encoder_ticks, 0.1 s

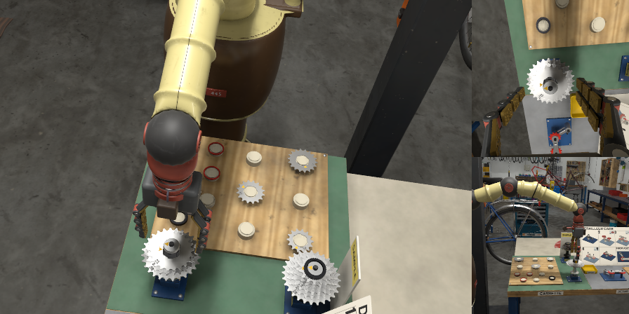R joints 2 48 11 52 0 68 1, 821 -30 170, 1 0 -100, 5 100 0, 96. Torso joints 266. Base. Camera 1315 48 1023, -64 2 -77, -8 99 10
2074,2597,2174,2639,2048,2820,2054,96,266,0,0,2048

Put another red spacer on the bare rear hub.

2070,2517,2203,2718,2048,2797,2059,56,266,0,0,2048
